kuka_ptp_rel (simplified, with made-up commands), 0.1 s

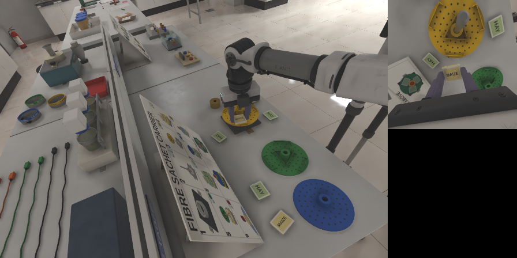R joints -30 104 93 105 77 84 29, 690 -193 106, 0 -1 -100, -97 24 0, 41. Torso joints 595. Base. Camera 955 234 563, -16 -70 -70, -92 37 -16

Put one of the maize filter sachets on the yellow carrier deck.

PTP_REL {A1 1.32, A2 -0.43, A3 0.17, A4 0.63, A5 0.55, A6 -0.17, A7 2.31}
GRIP(39.0)
